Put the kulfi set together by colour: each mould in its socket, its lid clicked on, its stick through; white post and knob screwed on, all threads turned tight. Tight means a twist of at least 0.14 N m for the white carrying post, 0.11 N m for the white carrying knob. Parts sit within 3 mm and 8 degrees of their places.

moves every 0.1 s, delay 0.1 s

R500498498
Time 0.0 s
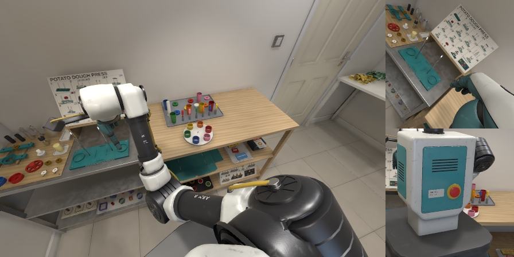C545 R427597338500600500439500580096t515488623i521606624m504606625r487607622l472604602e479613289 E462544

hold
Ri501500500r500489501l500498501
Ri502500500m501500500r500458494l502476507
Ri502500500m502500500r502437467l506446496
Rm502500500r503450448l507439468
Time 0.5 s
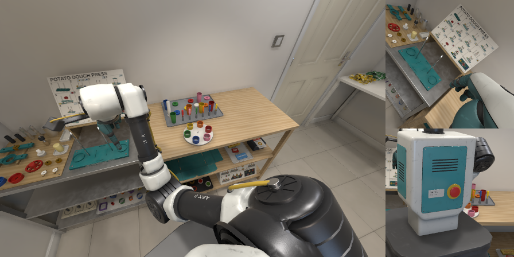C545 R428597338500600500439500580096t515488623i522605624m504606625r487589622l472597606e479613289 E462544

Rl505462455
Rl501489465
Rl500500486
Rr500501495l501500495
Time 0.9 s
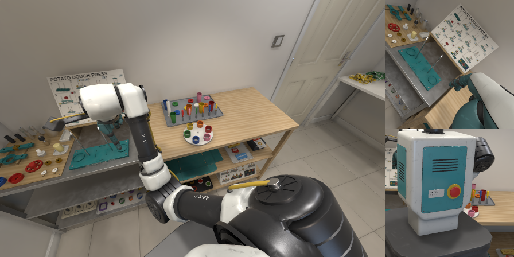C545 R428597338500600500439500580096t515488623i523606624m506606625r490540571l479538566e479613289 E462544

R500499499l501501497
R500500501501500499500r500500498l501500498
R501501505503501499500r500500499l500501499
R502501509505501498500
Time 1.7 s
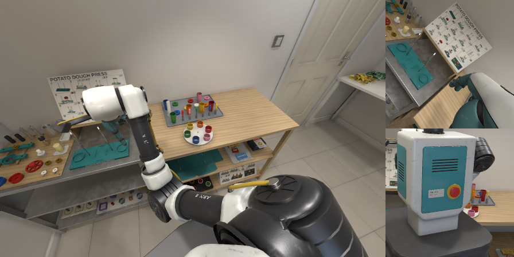C545 R429599344504600508441497580096t515488623i523606624m506606625r490540566l479539560e480613290 E462544

R513505529514502490500
R516504533516502488500
R518504536518502486500
R521502538519502483500
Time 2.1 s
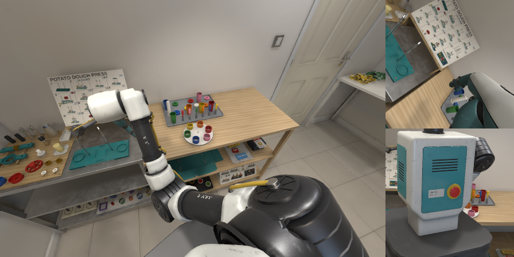C545 R436601358520594527442489581096t515488623i523606624m506606625r490540566l479539560e482615290 E462544

R525500538520501480500
R528497539521501477500
R531494539522501473500
R532490538523501470500
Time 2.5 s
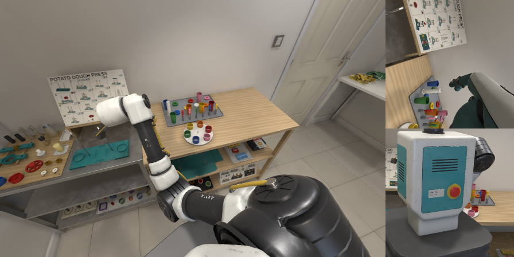C545 R447601375544575549439485578096t515488623i523606624m506606625r490540566l479539560e486617291 E462544

R533486536523501467500
R532482533523500463500
R530478529523500459500
R525474525523501456500
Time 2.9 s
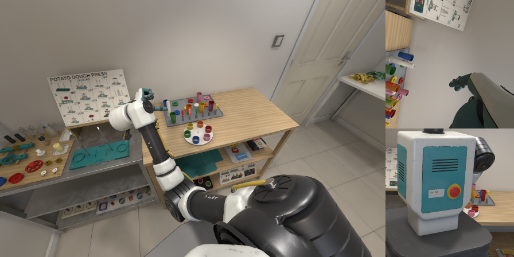C545 R459595388567538563435490575096t515488623i523606624m506606625r490540566l479539560e490620291 E462544

R519472520522501453500
R512471515522501449500
R504473510521501447500
R495476505520502445500
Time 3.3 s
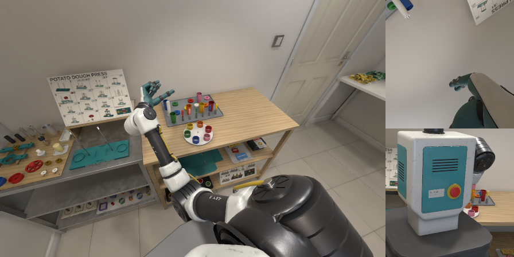C545 R467581398569463563437513576096t515488623i523606624m506606625r490540566l479539560e496623291 E462544

R486481501520502443500
R477488498520503440500
R472493495520505437500
R471494492521508438500
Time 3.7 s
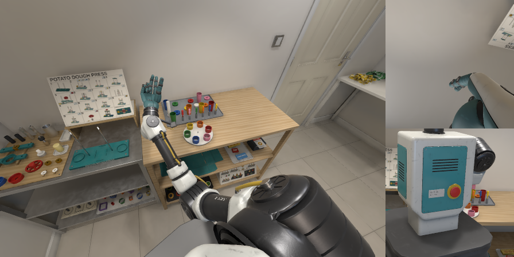C545 R459573398519412544459534585096t515488623i523606624m506606625r490540566l479539560e502626291 E462544

R473494490522510443500
R473496490524510446500
R471500491525508446500e516499512
R470505492525505447500e517498516
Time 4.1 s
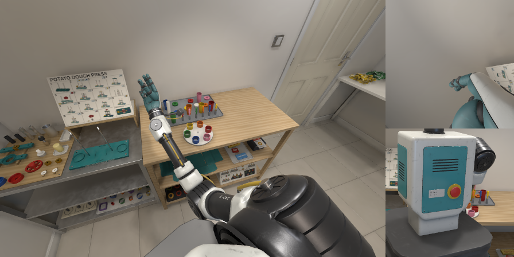C545 R445572394451415519496524597096t515488623i523606624m506606625r490540566l479539560e507627293 E462544

R473509493524501451500
R478517494522499453500
R484523496521498455500
R491528499520497456500
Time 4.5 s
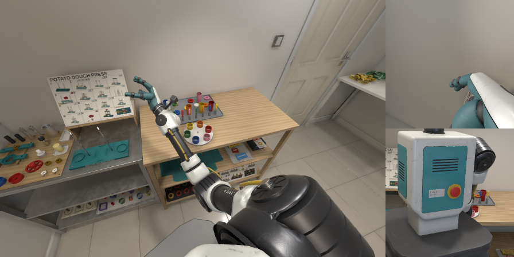C545 R434580391408461500504491600096t515488623i523606624m506606625r490540566l479539560e513626299 E462544

R498531501519497457500
R506534503517497458500
R513535504516497460500
R519535505515497461500
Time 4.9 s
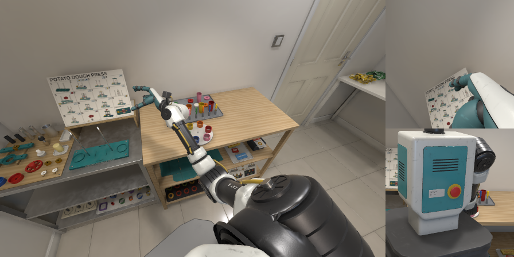C545 R433595392402519494488469594096t515488623i523606624m506606625r490540566l479539560e518623305 E462544

R525534506513497462500
R529531507511496464500
R534527507510496465500
R536524507508496467500
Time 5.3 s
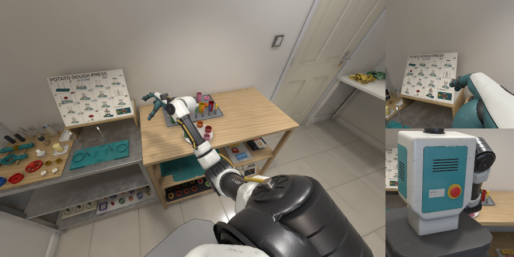C545 R444611395424565496466466588096t515488623i523606624m506606625r490540566l479539560e523621309 E462544

R538520506507497470500
R538517505505497472500
R538514503504497474500
R537510502503497477500
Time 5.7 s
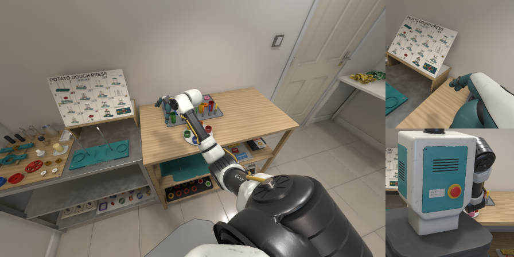C545 R459619398452588500452474584096t515488623i523606624m506606625r490540566l479539560e527618313 E462544

R535507502502497479500
R532505501501497481500
R528503500500498483500
R525502499500499486500
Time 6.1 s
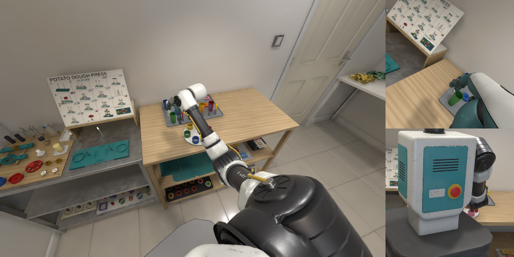C545 R475624399482598501442489581096t515488623i523606624m506606625r490540566l479539560e529616316 E462544

R521500499500499488500
R517500498500499491500
R513499498500499493500
R509499498500499495500
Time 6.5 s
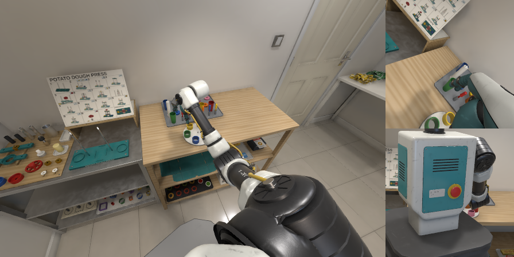C545 R483625399496600500440497580096t515488623i523606624m506606625r490540566l479539560e531615317 E462544

R504498499
hold
hold
hold
hold
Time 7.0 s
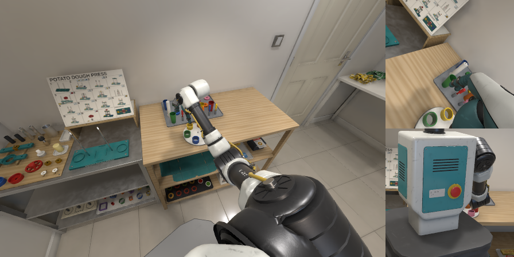C545 R486625399500600500439500579096t515488623i523606624m506606625r490540566l479539560e531614317 E462544

hold
R500496497
hold
R500497497
R499498498
hold
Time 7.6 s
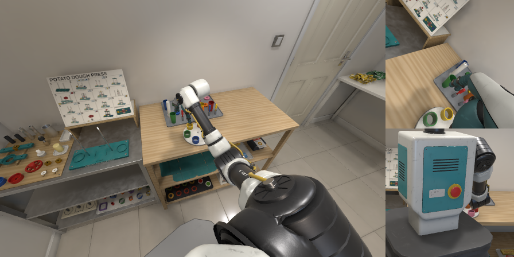C545 R486625399500600500439500579096t515488623i523606624m506606625r490540566l479539560e531614317 E462544

hold
hold
B500497501
B500493504
B500487507
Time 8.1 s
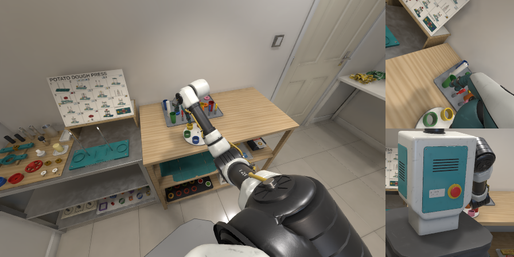C545 R486625399500600500439500579096t515488623i523606624m506606625r490540566l479539560e532614317 E462544

B501482510
B501476512
B501472514
B501467517
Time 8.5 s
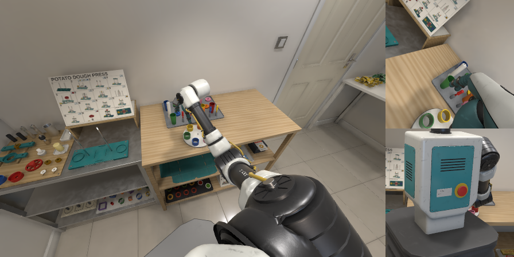C545 R486625399500600500439500579096t515488623i523606624m506606625r490540566l479539560e532614318 E462544

B501463520
B502459522
B502456523
B502452525
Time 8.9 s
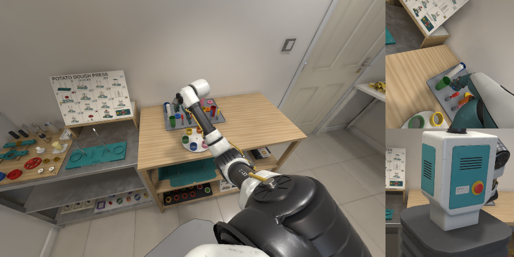C545 R486625399500600500439500579096t515488623i523606624m506606625r490540566l479539560e532614318 E462544

B502450526
B502448527
B502446528
B503445529
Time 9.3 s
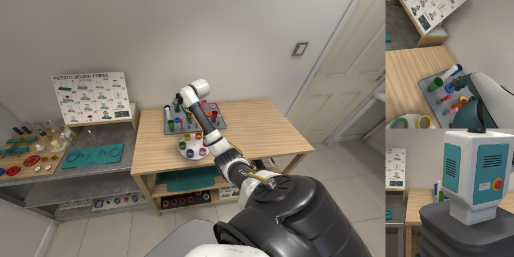C545 R486625399500600500439500579096t515488623i523606624m506606625r490540566l479539560e533614320 E462544

B503445529
B502445529
B502445529
B503447528
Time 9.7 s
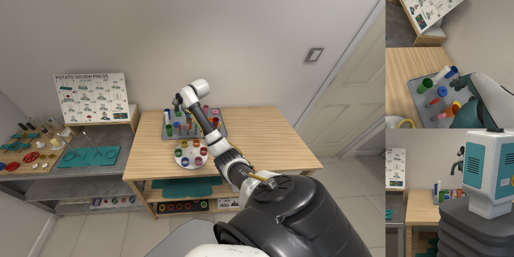C545 R486625399500600500439500579096t515488623i523606624m506606625r490540566l479539560e531614317 E462544

B503448527
B502450526
B501453525
B501457523
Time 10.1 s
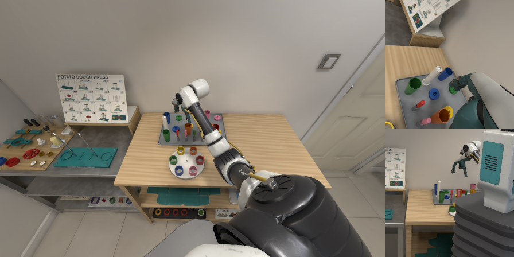C545 R485625399500600500439500579096t515488623i523606624m506606625r490540566l479539560e531614317 E462544

B502461520
B502464518
B501469516
B501473515
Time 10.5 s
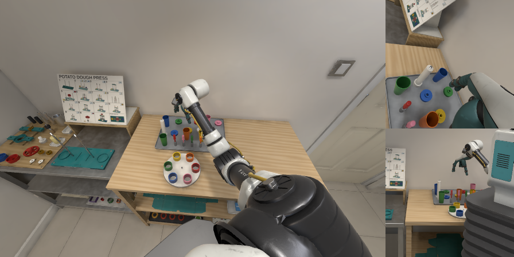C545 R485625399500600500439500579096t515488623i523606624m506606625r490540566l479539560e530614317 E462544

B501479512
B500483509
B500488506
hold
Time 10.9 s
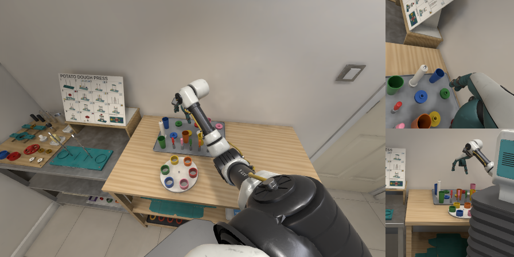C545 R485625398500600500439500579096t515488623i523606624m506606625r490540566l479539560e531614317 E462544

hold
hold
hold
hold
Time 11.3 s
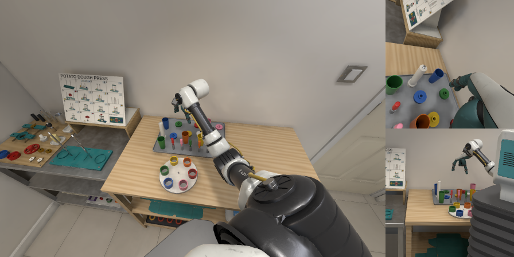C545 R485624399500600500439500579096t515488623i523606624m506606625r490540566l479539560e531614317 E462544

hold
hold
hold
hold
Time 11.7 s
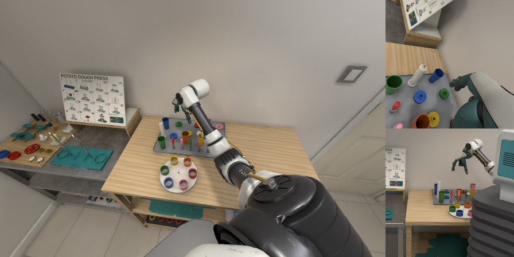C545 R486625399500600500439500579096t515488623i523606624m506606625r490540566l479539560e531614317 E462544

hold
E494505
E481516
E471524
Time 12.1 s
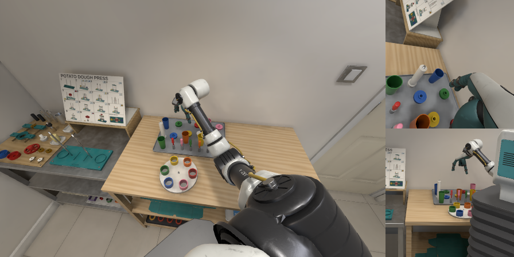C545 R485625399500600500439500579096t515488623i523606624m506606625r490540566l479539560e531614317 E462545

E474521
hold
hold
hold
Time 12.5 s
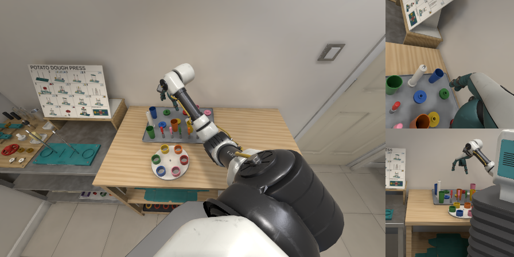C550 R468623398500600500431500573096t515488623i523606624m506606625r490540566l479539560e522612321 E456549

hold
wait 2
R503505499t500504501i500494501m500495500
R507512498t500512501i500485501m500488500
R515519498i500486501m500488500
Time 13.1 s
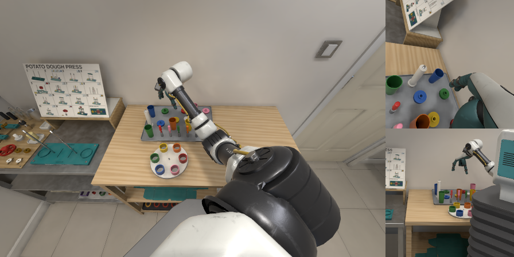C550 R467623397500600500431500572096t515488623i523605624m506606625r490540566l479539560e521613321 E456550

R521521498t500513500i501489500m500488500
R527523497t500512500i501490500m500488500
R531523497t500506500i500496500m500489500
R533524497t500506500i500496500m500495500
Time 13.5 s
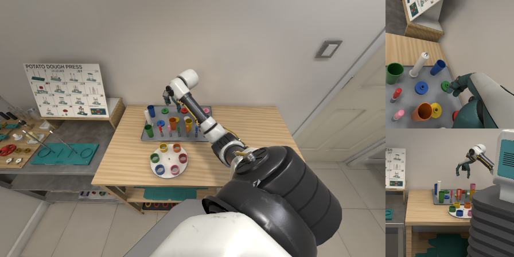C550 R474632397500600500431500572068t515505624i524586626m506589625r490540566l479539560e532615319 E456550

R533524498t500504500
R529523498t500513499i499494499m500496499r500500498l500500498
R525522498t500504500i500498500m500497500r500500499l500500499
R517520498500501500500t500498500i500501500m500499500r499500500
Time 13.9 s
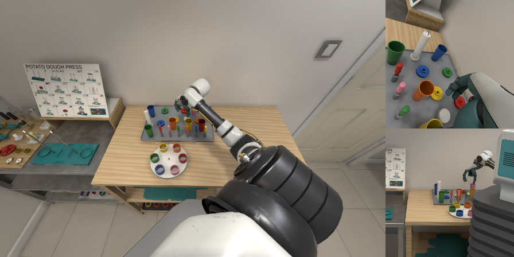C550 R485641397500600500431500572057t515511624i524583626m506583625r490540566l479539560e548613316 E456550

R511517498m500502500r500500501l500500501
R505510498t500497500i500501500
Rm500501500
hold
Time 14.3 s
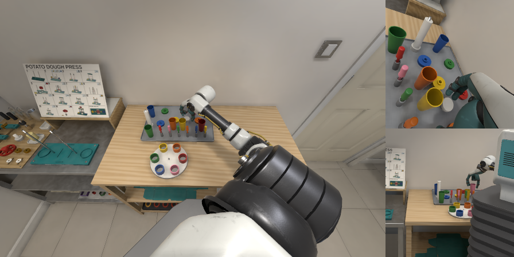C550 R492649396500600500431500573056t515512624i524582625m506582625r490540566l479539559e554613314 E456550

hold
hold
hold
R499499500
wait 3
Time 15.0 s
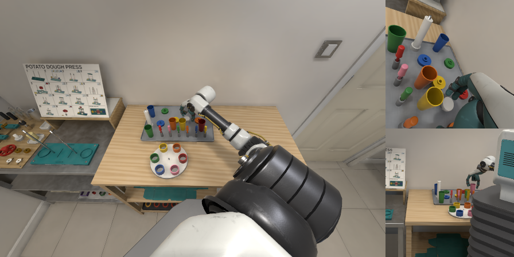C550 R492650397500600500431500573056t515512624i524582625m506583625r490540566l479539560e554613314 E456550

R495499499500501500500
R490499500500503500500
R482499501500507500500
R478499501500509500500
R479499500500508499500
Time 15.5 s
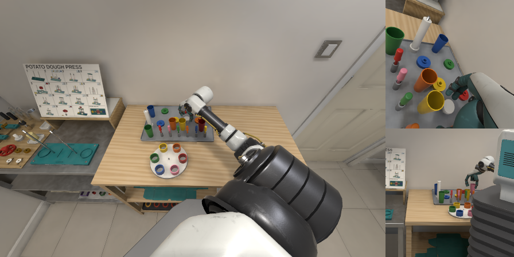C550 R489650397500600500434500575056t515512624i524582625m506583625r490540566l479539560e548615313 E456550

R485499500500505499500
R492498500501503500500
hold
hold
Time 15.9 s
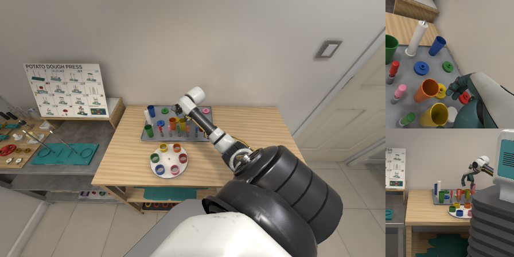C550 R483650397500600500440500580056t515512624i524582625m506583625r490540566l479539560e540619312 E456550

R500498498
hold
R499502498
R500507498
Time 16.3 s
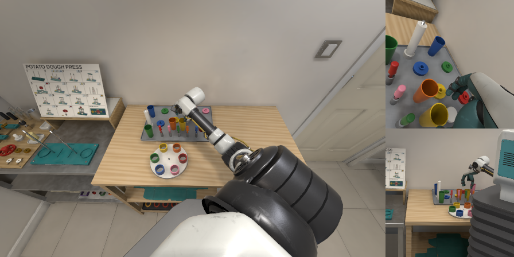C550 R483650398500600500441500581056t515512624i524582625m506583625r490540566l479539560e539619312 E456550

R501513498
R501516499
R500516499t500505500i500495500m500495500
R500512499
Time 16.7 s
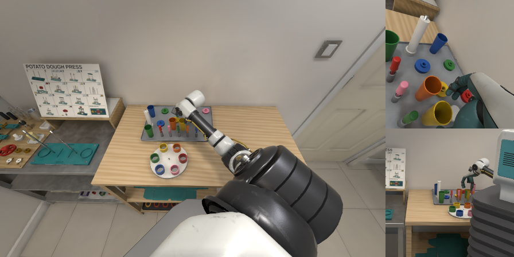C550 R483654397500600500441500581056t515512624i524582625m506583625r490540566l479539560e539620311 E456550

R500508498t500505500i500495500m500495500
R500504498t500504500i500495500m500495500
Rt500504500i500495500m500495500
Ri500495500m500495500
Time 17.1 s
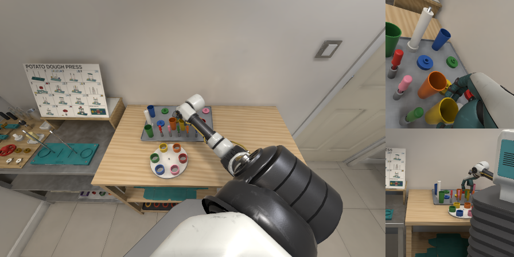C550 R483659397500600500441500581044t515517624i524576625m506576625r490540566l479539560e538621309 E456550

Rt500504500i500495500m500495500
Rt500499500i500495500m500495500
Rt499500500i500499500m501500500
Rt500506499i500498499m500499499r500500499l500500499
